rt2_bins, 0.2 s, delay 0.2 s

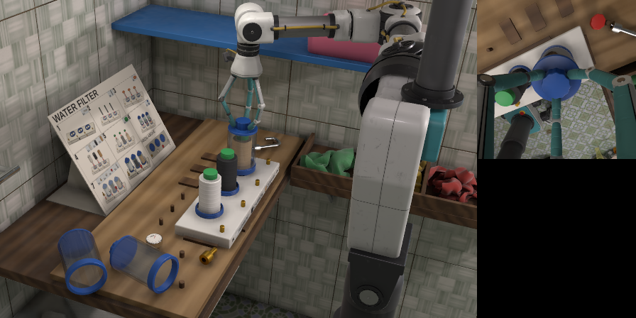R 452 -539 982, 1 1 -100, -82 -57 -1, 39, tips 0 -26 199, 22 12 199, -23 13 199. Base. Camera -25 841 1702, 29 -82 -50, -93 -36 5

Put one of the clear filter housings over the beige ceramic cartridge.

0 128 127 129 127 127 137 184 128 125 128 132 130 128 126 129 128 128 128 128
